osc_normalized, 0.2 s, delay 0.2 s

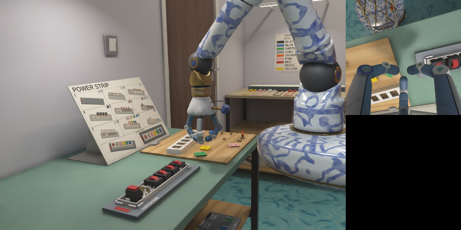R 384 150 77, 0 1 -100, 70 71 0, 19, tips 0 -18 132, 15 9 133, -15 9 133. Base. Camera 10 1021 348, 47 -86 -19, -88 -47 -4

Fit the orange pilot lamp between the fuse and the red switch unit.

[-0.041, -0.296, -0.007, 0.000, -0.003, 0.220, 0.73, 0.000, 0.000, 0.000, 0.000, 0.000, 0.000, 0.000, 0.000, 0.000, 0.000, 0.000, 0.000]
